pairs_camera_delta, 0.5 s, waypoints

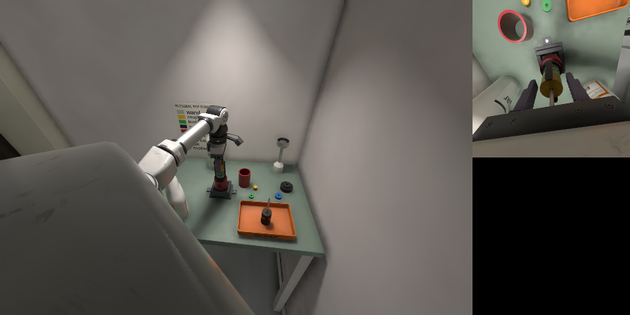R -71 34 687, -1 82 57, -8 57 -82, 57. Base. Head 46 35. Camera 1478, 0 -82 -57

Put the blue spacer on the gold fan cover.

position x=+4 y=-61 z=-43 rotation rx=+0.0 ry=-0.4 rz=-0.3
